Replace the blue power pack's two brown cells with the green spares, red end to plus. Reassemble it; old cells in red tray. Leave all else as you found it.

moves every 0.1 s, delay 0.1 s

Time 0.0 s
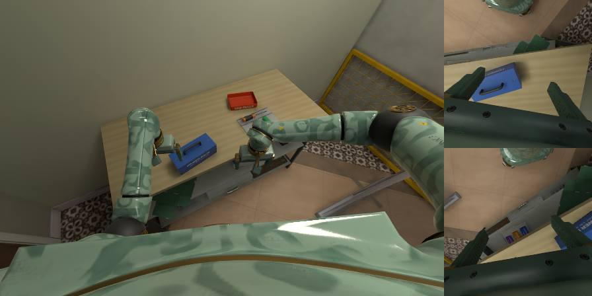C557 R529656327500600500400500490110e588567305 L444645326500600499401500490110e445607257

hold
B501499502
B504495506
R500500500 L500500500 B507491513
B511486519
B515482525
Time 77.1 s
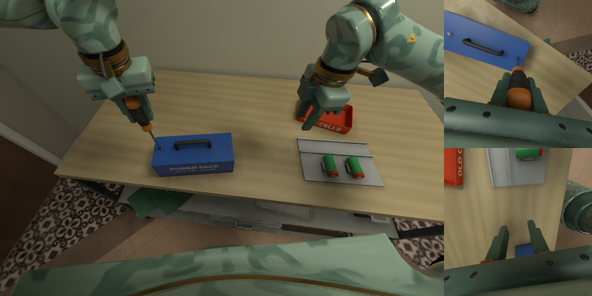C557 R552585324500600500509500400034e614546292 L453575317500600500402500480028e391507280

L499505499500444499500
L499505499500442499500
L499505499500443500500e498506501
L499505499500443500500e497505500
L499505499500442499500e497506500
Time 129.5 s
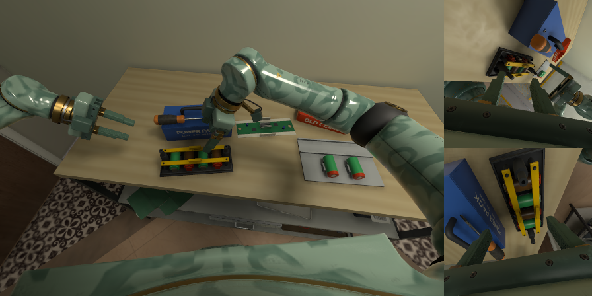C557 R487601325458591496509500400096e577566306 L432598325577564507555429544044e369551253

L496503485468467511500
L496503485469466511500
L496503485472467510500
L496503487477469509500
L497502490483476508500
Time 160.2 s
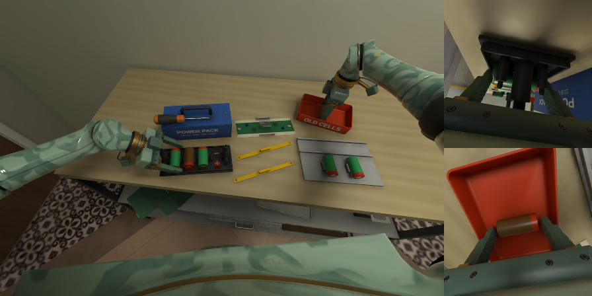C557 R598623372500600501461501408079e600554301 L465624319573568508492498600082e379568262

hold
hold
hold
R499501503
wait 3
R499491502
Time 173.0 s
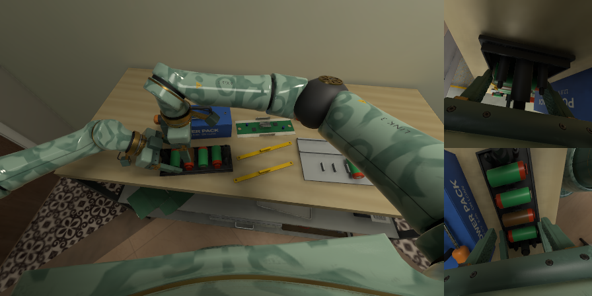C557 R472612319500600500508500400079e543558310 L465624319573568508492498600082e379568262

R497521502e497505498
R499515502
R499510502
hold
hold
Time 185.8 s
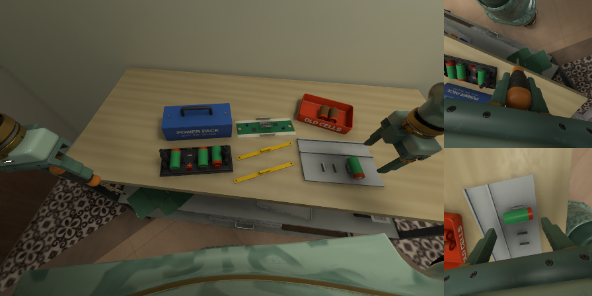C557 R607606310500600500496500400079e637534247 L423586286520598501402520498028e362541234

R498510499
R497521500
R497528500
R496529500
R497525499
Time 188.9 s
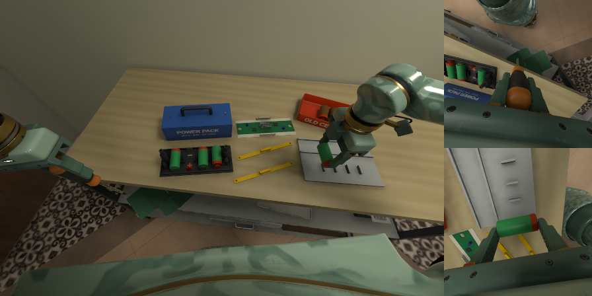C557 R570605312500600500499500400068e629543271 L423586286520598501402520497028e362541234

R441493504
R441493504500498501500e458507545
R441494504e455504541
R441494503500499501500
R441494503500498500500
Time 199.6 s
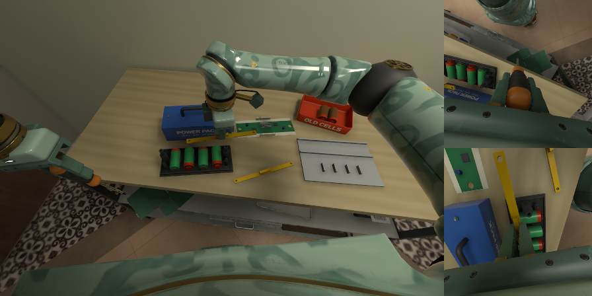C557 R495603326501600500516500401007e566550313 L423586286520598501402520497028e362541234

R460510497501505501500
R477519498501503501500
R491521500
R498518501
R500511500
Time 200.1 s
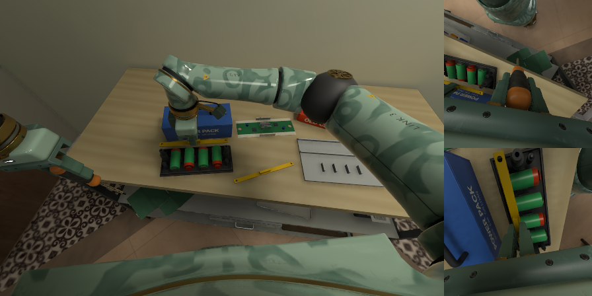C557 R477610324500600500508500400007e548554311 L423586286520598501402520497028e362541234

hold
hold
hold
R501505500
R501510499
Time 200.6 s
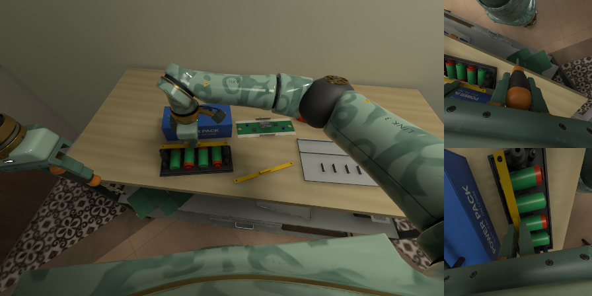C557 R476613324500600500508500400007e548556311 L423586286520598501402520497028e362541234

R501511499
R501510500
R500509500
R500508500
R500506499
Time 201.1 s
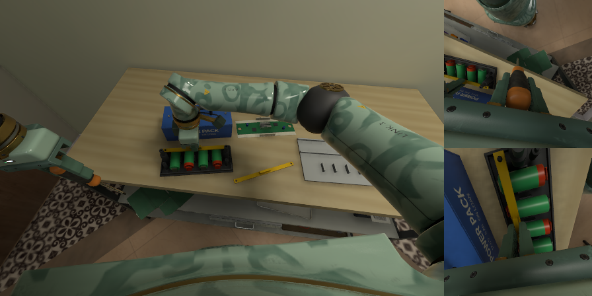C557 R477618325500600500508500400007e547559310 L423586286520598501402520497028e362541234

hold
hold
R501504499
R501502499
R500500499
R500498499
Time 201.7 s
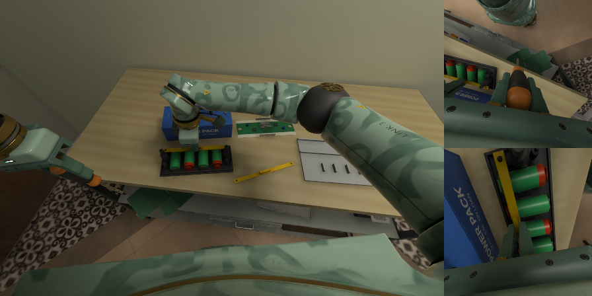C557 R477618324500600500508500400007e547558310 L423586286520598501402520497028e362541233

hold
hold
R500499499500500500517
hold
hold
R501500500
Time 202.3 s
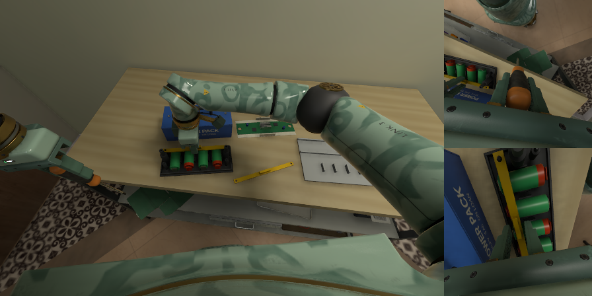C557 R477618324500600500508500400024e547558310 L423586286520598501402520497028e362541234

hold
hold
hold
R501490499
R505479498
R520475496500498500500
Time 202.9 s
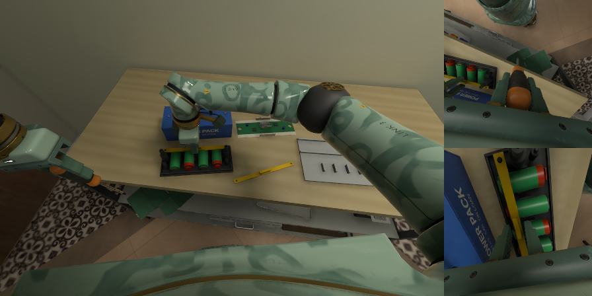C557 R477615324500600500508500400024e549556311 L423586286520598501402520497028e362541233

R537476492500496500500
R549482490500495500500
R555491488499494500500
R558496487499493500500
R559499487500493499500
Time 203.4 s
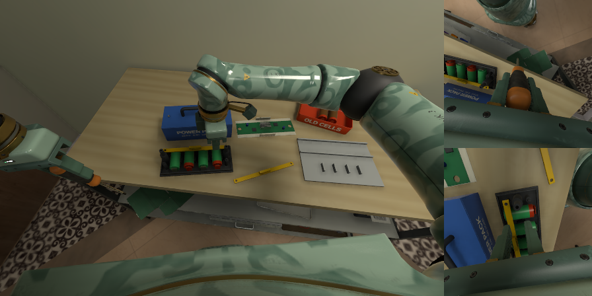C557 R497606320499600500516500401024e569552312 L423586286521598501402521497028e362541233

R560501487500494499500
R559501487499494499500
R556501487499494499500
R550500488500494499500
R539500491500496499500
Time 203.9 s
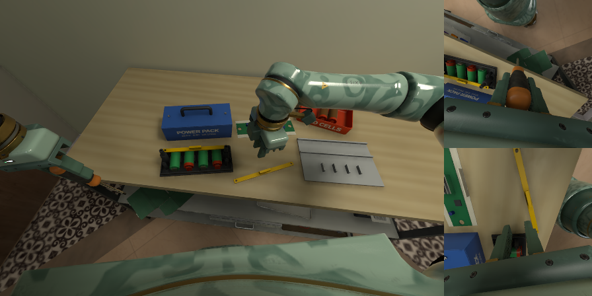C557 R528606314499600500527500404024e600549302 L423586286521598501402521497028e362541233

R525500494499497499500
R512501497
hold
hold
R500499500
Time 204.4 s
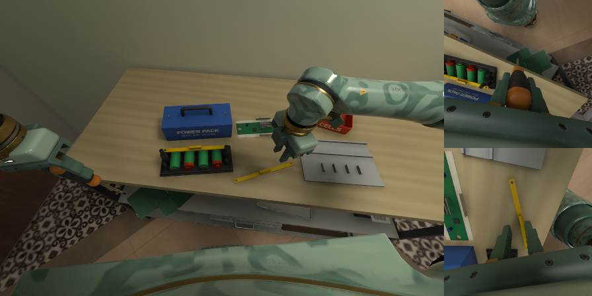C557 R541606311500600500532500405024e611548295 L423586286520598501402520497028e362541234

hold
hold
R497509498
R493519497
R489529496
R487535495
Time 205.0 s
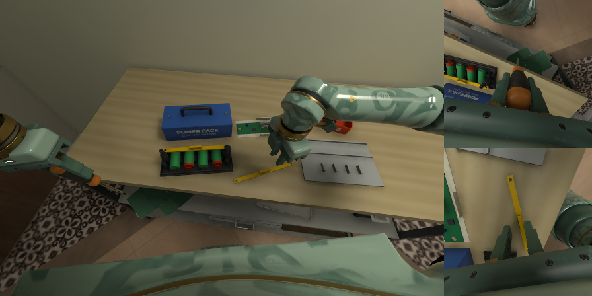C557 R538612310500600500532499405024e609550295 L423586286520598501402520497028e362541234

R488533494
R491527495
R495520497
R499514499
R500507499
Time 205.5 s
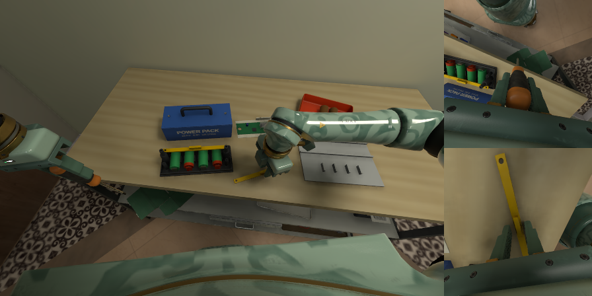C557 R534627308501600499532499405024e604560296 L423586286520598501402520497028e362541234

R500502500
hold
hold
R501499499501500500476
hold
hold
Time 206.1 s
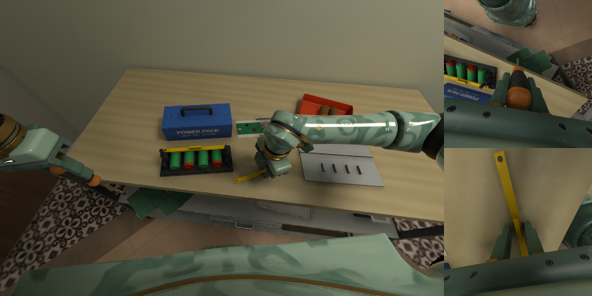C557 R534628308500600500532500405012e604561296 L423586286520598501402520497028e362541233

hold
hold
R500500500
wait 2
R499491500
R497481500
R486473501500502500500
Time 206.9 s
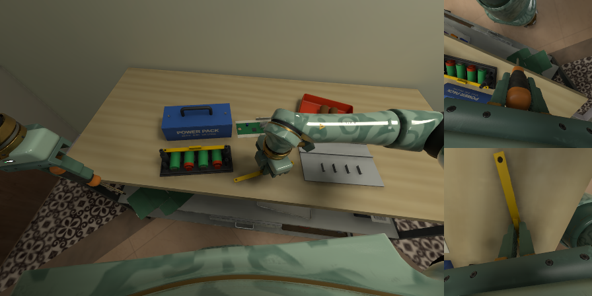C557 R533625308500600500532500405007e604560296 L423586286520598501402520497028e362541233

R472469502499504500500
R460470503499505500500
R454473504500505500500
R452474504500506500500
R451476504500506501500
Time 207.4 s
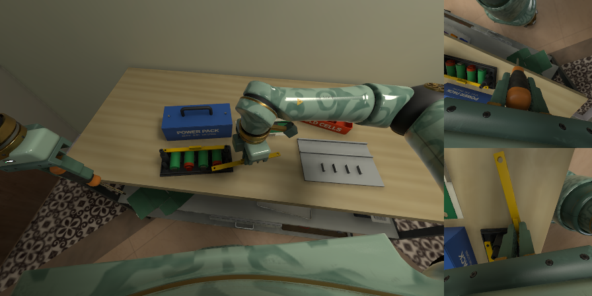C557 R514610310501600500524499403007e589556306 L423586286520598501402520497028e362541234

R450483504500506501500
R448489504501507501500
R447495504501507501500
R449500504500506500500
R464510503500504501500
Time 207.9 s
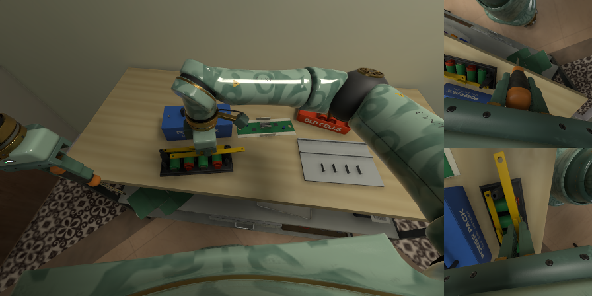C557 R486603312501600499512499401007e561553313 L423586286520598501402520497028e362541234

R480520502501502501500
R492522501501501501500
R499518500
R501510500
hold
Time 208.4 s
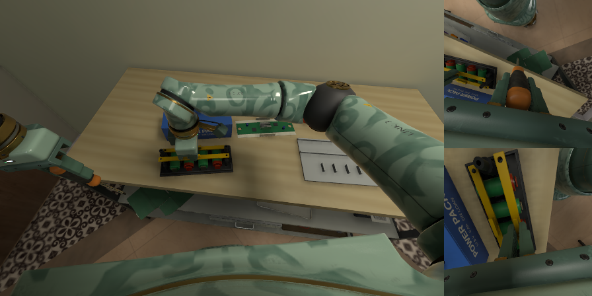C557 R478612313500600500508500400007e550558310 L423586286520598501402520497028e362541234

hold
hold
R500505499
R500511498
R500512499
R500509500
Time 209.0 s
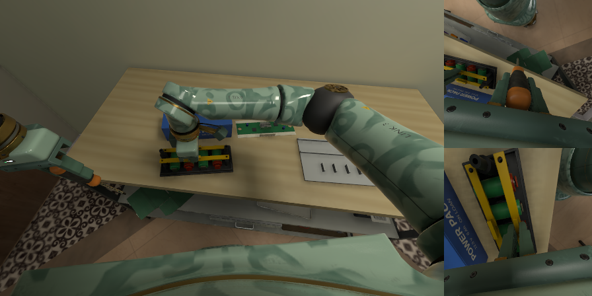C557 R478615313500600500508500400007e550560310 L423586286520598501402520497028e362541234

R500508500
R500508499
R500506499
hold
hold
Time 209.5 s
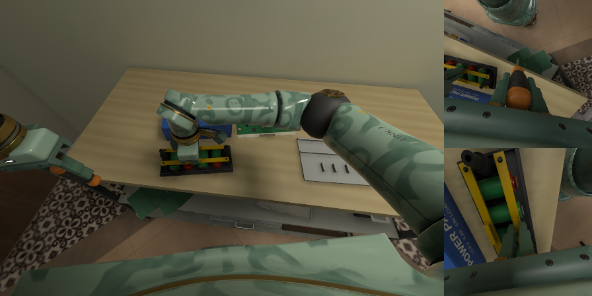C557 R478618313500600500508500400007e549562309 L423586286520598501402520497028e362541234

R500504499
R500502499
R500500499
R500498499
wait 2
R500499499500500501517
hold
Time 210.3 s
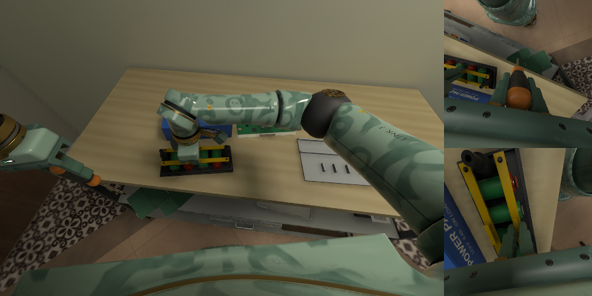C557 R478618313500600500508500400007e550561309 L423586286520598501402520497028e362541233

R500500500
hold
R500500500
hold
hold
R501488500
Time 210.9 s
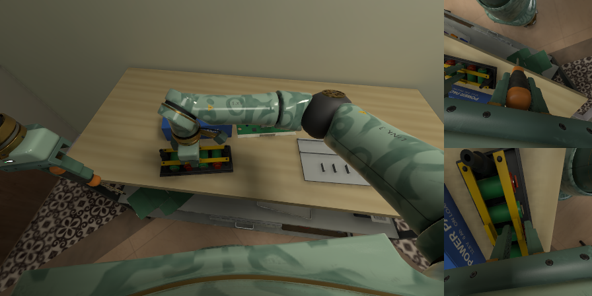C557 R478618313500600500508500400024e550562309 L423586286520598501402520497028e362541234

R502475501
R509462505
R516452509
R519449511
R518451511
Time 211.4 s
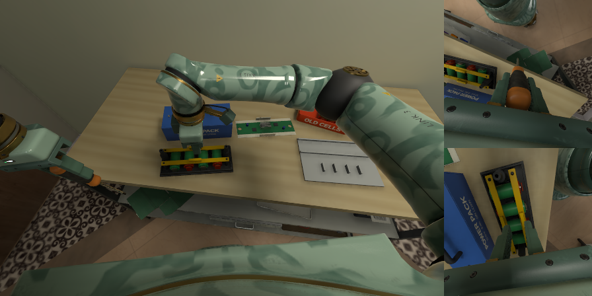C557 R482600316499600500508500400024e554552312 L423586286521598501402521497028e362541233

R514462509
R510474506500500499500
R505488503
hold
hold
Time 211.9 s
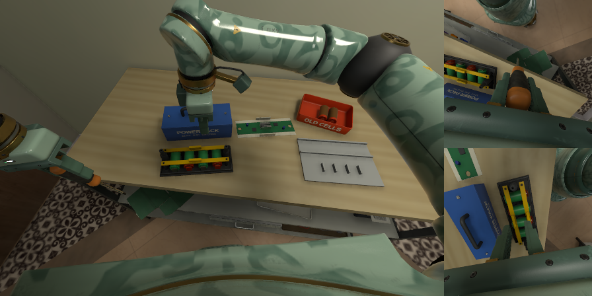C557 R488585320500600500508500400024e559540315 L423586286520598501402520497028e362541234

hold
R510502505500500500540
R521504511500500500540
R533507518500500500540
R543509525500500500540
R549511528500500500532
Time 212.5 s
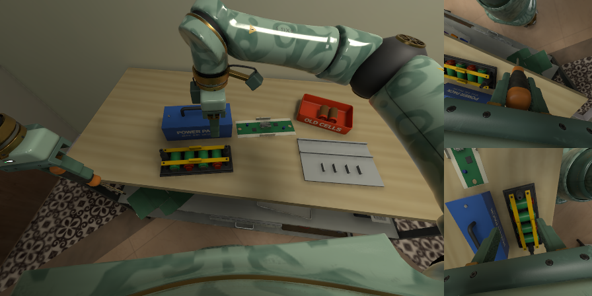C557 R496587324500600500508500400064e567541314 L423586286521598501402521497028e362541233

R550511528
R551511529
R552511530
R551511529
R550511528
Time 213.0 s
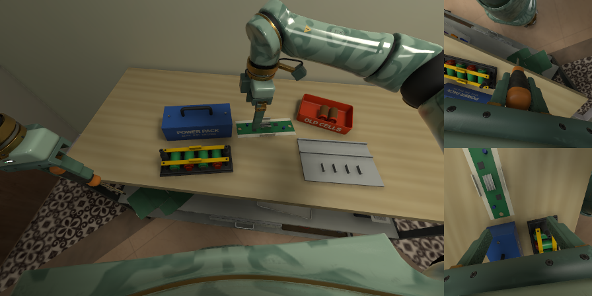C557 R526594342500600500508500400096e592542308 L423586286520598501402520497028e362541233

R549511528
R544509525
R532507519
R520504512
R510501505
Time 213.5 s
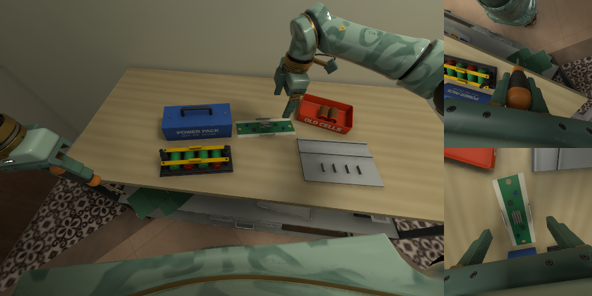C557 R548599355500600500508500400096e599543304 L423586286520598501402520497028e362541233

R503500501
hold
hold
R496507500
R492517499
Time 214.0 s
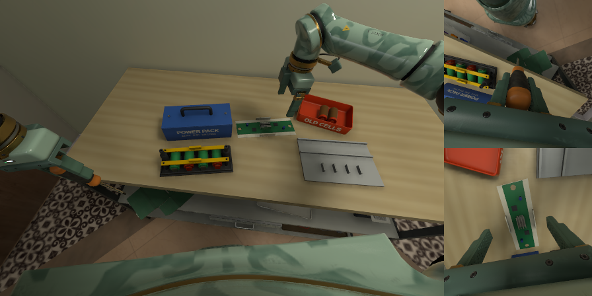C557 R550600357500600500508500400096e600543303 L423586286520598501402520497028e362541234

R489527499
R486534499
R484538498
R485537498
R487532498
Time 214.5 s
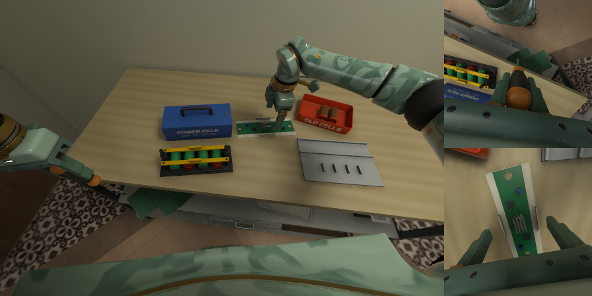C557 R543617356500600500508500400096e594551305 L423586286520598501402520497028e362541233

R491526499
R496518499
R498513499
R500507499
hold
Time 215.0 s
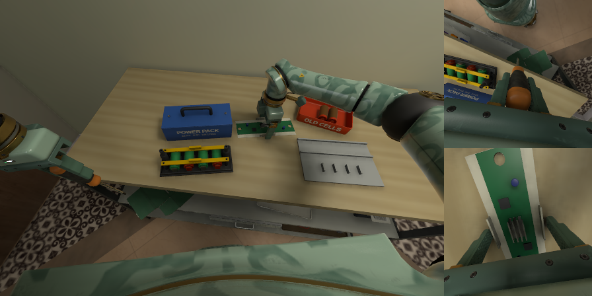C557 R540629356500600500508500400096e589559305 L423586286520598501402520497028e362541234

hold
hold
R500499500500500500497
hold
R500499500500500500497
hold
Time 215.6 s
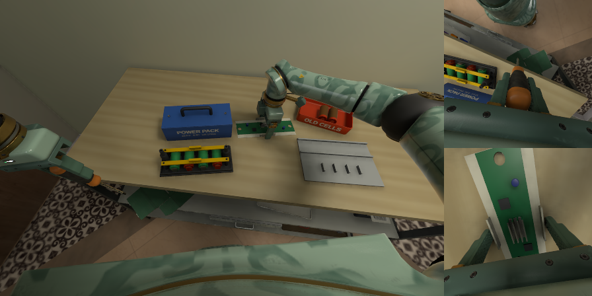C557 R540629356500600500508500400089e589559305 L423586286520598501402520497028e362541233

R500500499500500500497
hold
R500499500500500500497
R500499500
R500499500500500500497
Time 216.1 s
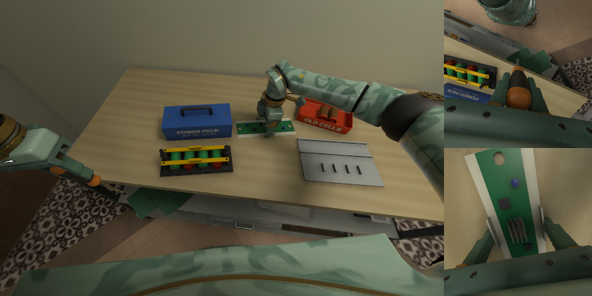C557 R540629356500600500508500400084e589559305 L423586286520598501402520497028e362541233

hold
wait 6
R500489499
R500477499
R500463499
R498453498
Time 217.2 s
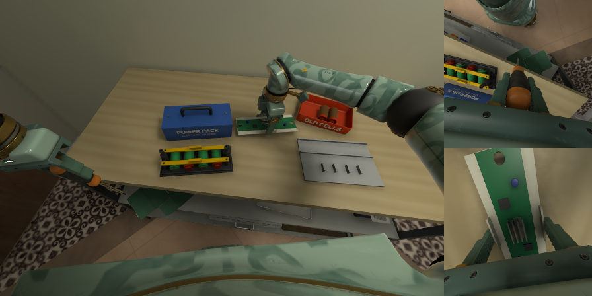C557 R540620356500600500508500400084e591554306 L423586286520598501402520497028e362541233

R487453492
R474459484
R462467478
R456476474
R452487472
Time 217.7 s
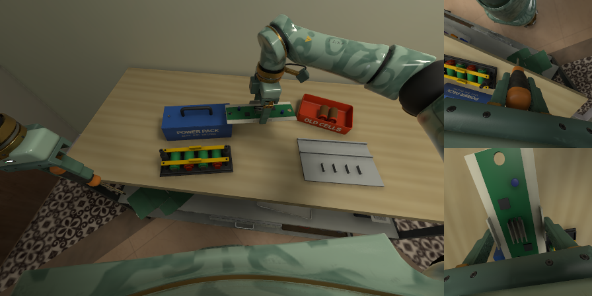C557 R527601348500600500508500400084e589546308 L423586286520598501402520497028e362541234

R450497471
R450504471
R451508471
R450509470
R452509471
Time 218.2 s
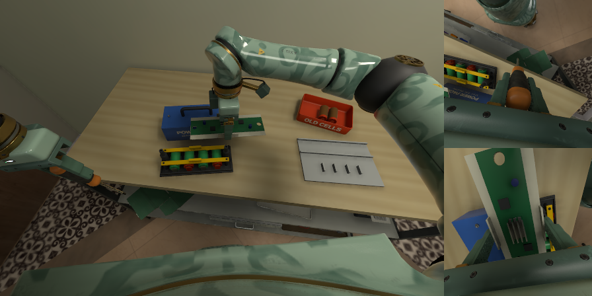C557 R499601332501600500508500400084e571547313 L423586286520598501402520497028e362541234

R455509473
R459508475
R470506482
R481505488
R492503495
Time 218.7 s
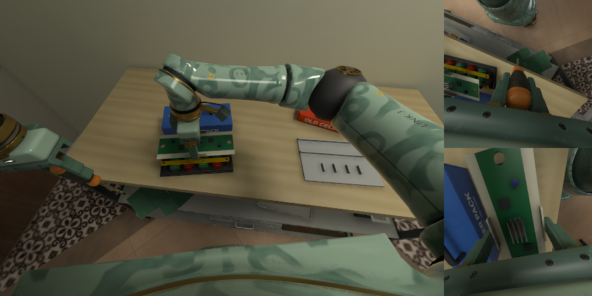C557 R478606319501600500508500400084e549552312 L423586286520598501402520497028e362541234

hold
R500499500
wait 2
R501503500
R501507500
R501508499
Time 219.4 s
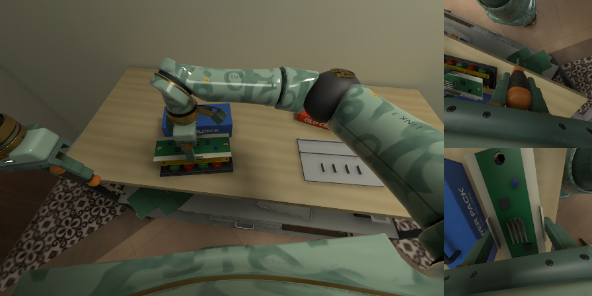C557 R477607319500600500508500400084e549553312 L423586286520598501402520497028e362541234

R501506499
R501503500
R500501500
hold
R500499499
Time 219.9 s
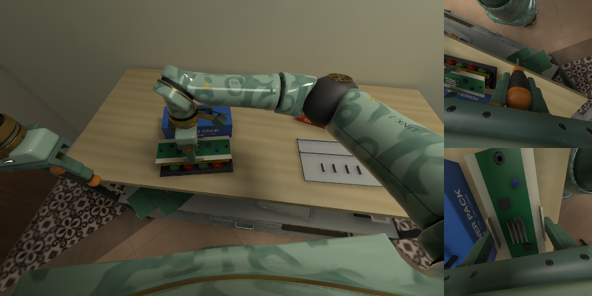C557 R477610319500600500508500400084e549555311 L423586286520598501402520497028e362541233

R500500499
R501505500
R501510500
R500511500
R500510499
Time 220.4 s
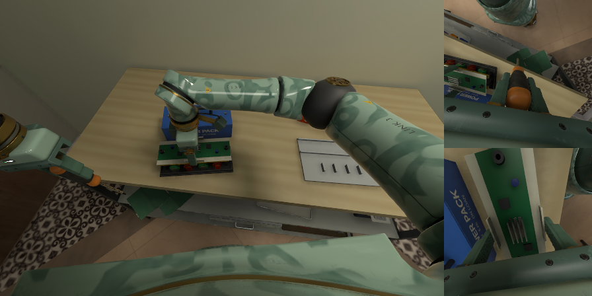C557 R477613319500600500508500400084e549556311 L423586286520598501402520497028e362541233

R500506499
hold
hold
R500501500500500499513
R500500500
hold
